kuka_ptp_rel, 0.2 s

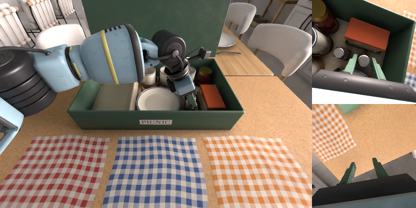R joints 140 73 -77 102 -80 113 -43, 466 -441 186, 1 0 -100, 96 -27 1, 50. L joints 129 5 -90 76 -81 64 -15, 561 -124 61, 3 -46 -89, -100 -9 1, 40. Torso joints 242. Base. Head 0 48. Camera 242 0 389, 67 0 -74, 0 -100 0

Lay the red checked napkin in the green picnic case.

L: PTP_REL {A1 2.09, A2 0.20, A3 1.63, A4 -0.15, A5 1.55, A6 2.29, A7 0.12}
